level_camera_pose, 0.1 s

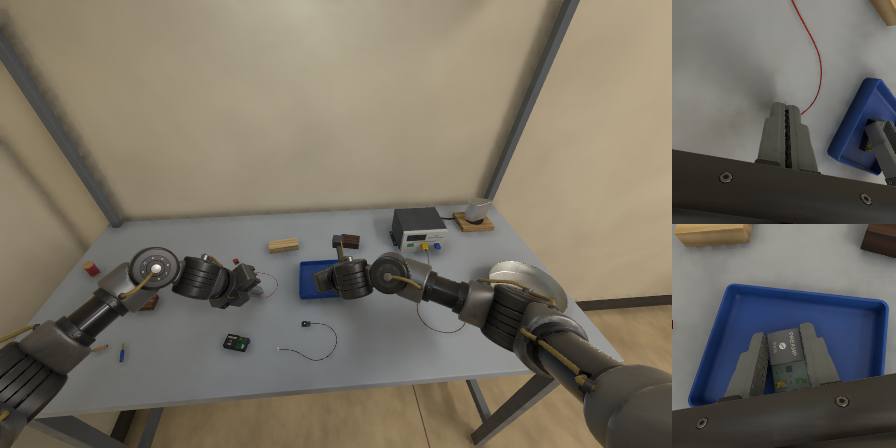R -30 623 520, -33 69 64, 89 0 45, 31. L -207 620 457, 33 83 45, 80 -50 34, 2. Camera 646, 0 65 76, 100 0 0
R492656380467569564589500545031 L448655364533583545580450534002

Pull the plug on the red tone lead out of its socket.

R492656380467569564589500545056 L448655364533583545580450534026
